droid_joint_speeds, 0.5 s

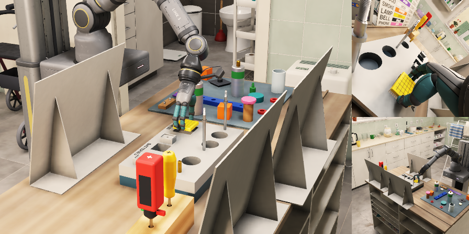R joints 4 48 -14 85 -37 44 103, 527 -223 83, 1 1 -100, 1 -100 -1, 50, tips 13 8 104, 18 70 105, 3 70 105. Torso joints 582. Base. Camera 1144 -1468 689, -43 82 -39, 89 46 -1

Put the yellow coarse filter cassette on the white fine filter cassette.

[-0.01, 0.05, -0.01, -0.03, 0.01, 0.03, 0.04, 0.56, 0.000, 0.000, 0.000, 0.000, 0.000, 0.000, 0.000, 0.000, 0.000, 0.000, 0.000, 0.000, 0.000]
